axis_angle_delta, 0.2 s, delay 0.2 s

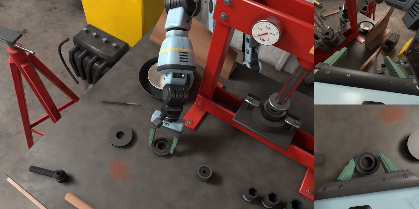R 677 -593 26, 46 -28 -84, -53 -85 0, 72. L 436 21 325, -9 -82 -57, -98 19 -11, 110. Camera 1072 -698 947, -52 11 -84, 18 98 1

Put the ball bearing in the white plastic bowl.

right position: -0.1 0.0 1.2; gripper: 6.2
left position: 0.0 0.0 0.0
